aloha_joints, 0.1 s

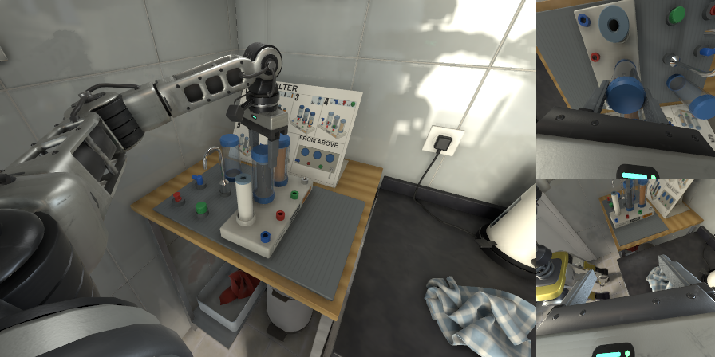R joints 60 60 -24 108 -56 89 -40, 387 -192 1177, 5 80 -59, 100 0 7, 110. L joints 86 62 -72 87 -93 104 -165, 468 380 1032, 0 0 -100, 17 99 0, 56. Torso joints 422. Base. Head 41 35. Camera 107 57 1312, 62 53 -58, 65 -76 0
[1.500, 1.089, -1.258, 1.526, -1.620, 1.820, -2.885, 0.51, 1.041, 1.054, -0.422, 1.888, -0.984, 1.561, -0.698, 1.00, 0.422, 0.000, 0.000, 0.000, 0.707, 0.617]

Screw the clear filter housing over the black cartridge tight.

[1.498, 1.089, -1.258, 1.526, -1.620, 1.818, -2.891, 0.47, 1.042, 1.053, -0.423, 1.887, -0.984, 1.561, -0.698, 1.00, 0.422, 0.000, 0.000, 0.000, 0.707, 0.617]
